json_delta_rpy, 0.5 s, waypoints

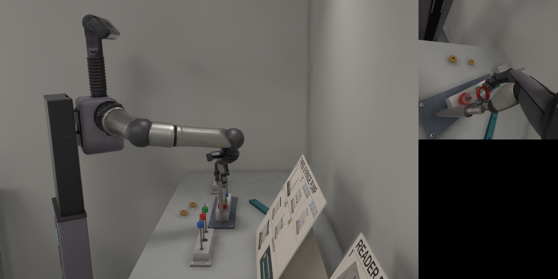R 379 -408 135, 0 0 -100, 11 99 0, 25, tips 12 20 104, 20 57 105, 5 58 105, -8 34 55. Base. Camera -221 -1710 604, 39 90 -21, 91 -40 -4

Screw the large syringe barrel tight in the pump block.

{"arm": {"position": {"x": -0.9, "y": 0.0, "z": 0.0}, "rotation": {"roll": -0.3, "pitch": -0.3, "yaw": -68.0}, "grip": 0.10, "thumb": {"thumb_x": 1.9, "thumb_y": 11.6, "thumb_z": -3.2}, "index": {"index_x": -1.1, "index_y": -7.2, "index_z": -1.8}, "middle": {"middle_x": 0.0, "middle_y": -6.1, "middle_z": -2.2}, "ring": {"ring_x": 0.0, "ring_y": 0.0, "ring_z": -4.1}}, "base": {"forward": 0.1, "left": 0.0, "turn_left": 0.0}}
